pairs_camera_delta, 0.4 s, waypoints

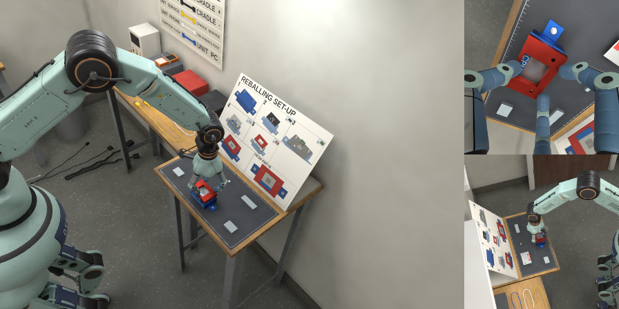R -83 104 1126, -7 71 70, 75 -42 51, 50, tips 0 -36 146, 26 18 145, -25 17 145. Base. Camera 939, 6 -70 -72

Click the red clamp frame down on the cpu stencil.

position x=+0 y=+5 z=+5 grip=-15 thumb thumb_x=+0 thumb_y=+7 thumb_z=-2 index index_x=-3 index_y=-4 index_z=-1 middle middle_x=+3 middle_y=-5 middle_z=-1 | base forward=+0 left=+0 turn_left=+0.0
